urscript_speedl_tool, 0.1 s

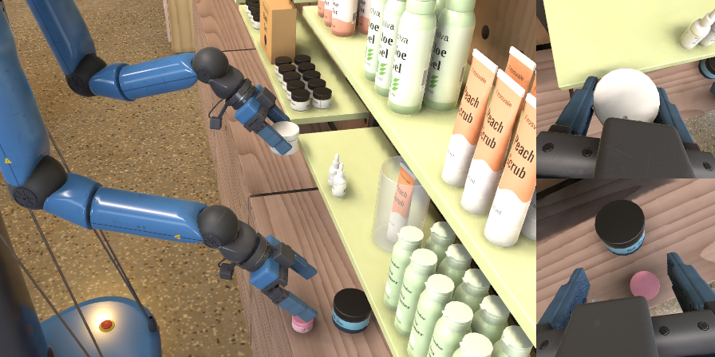R 79 789 729, 73 68 -5, -7 0 -100, 94. L 45 639 1034, 72 68 -16, -21 0 -98, 65. Camera 1664, 0 59 81, 100 -1 0

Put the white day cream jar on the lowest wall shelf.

speedl(in_tool([0.000, 0.000, 0.000, 0.00, 0.00, 0.00]), a=5) # right
rq_move(0) # right
speedl(in_tool([0.140, -0.030, 0.142, 0.09, 0.00, -0.10]), a=5) # left
rq_move(105) # left
